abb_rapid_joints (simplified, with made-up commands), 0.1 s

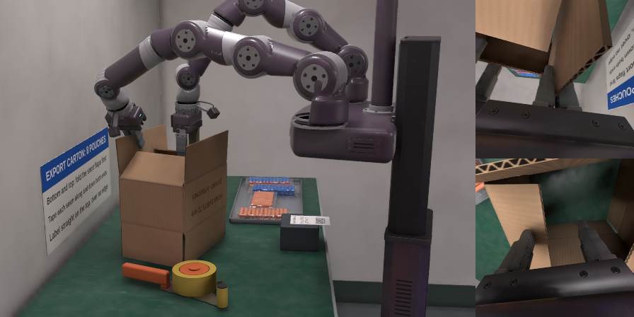R joints -24 49 4 94 -7 34 31, 474 -22 272, 3 -6 -100, 3 100 -6, 68. L joints -3 76 -11 57 -140 -65 73, 608 28 307, -4 -58 -81, 100 -2 -4, 9. Torso joints 865. Base. Camera -190 1525 658, 31 -92 -23, -95 -32 0
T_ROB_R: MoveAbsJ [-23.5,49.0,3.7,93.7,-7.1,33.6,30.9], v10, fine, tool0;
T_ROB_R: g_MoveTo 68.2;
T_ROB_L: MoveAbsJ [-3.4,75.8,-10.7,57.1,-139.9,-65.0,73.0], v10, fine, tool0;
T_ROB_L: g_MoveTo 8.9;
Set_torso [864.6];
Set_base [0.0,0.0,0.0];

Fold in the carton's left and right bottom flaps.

T_ROB_R: MoveAbsJ [-22.5,54.0,5.4,91.2,-1.0,28.1,23.6], v300, fine, tool0;
T_ROB_R: g_MoveTo 65.7;
T_ROB_L: MoveAbsJ [-3.8,73.7,-9.9,60.5,-138.1,-62.3,71.9], v150, fine, tool0;
T_ROB_L: g_MoveTo 28.8;
Set_torso [862.8];
Set_base [0.0,0.1,0.0];
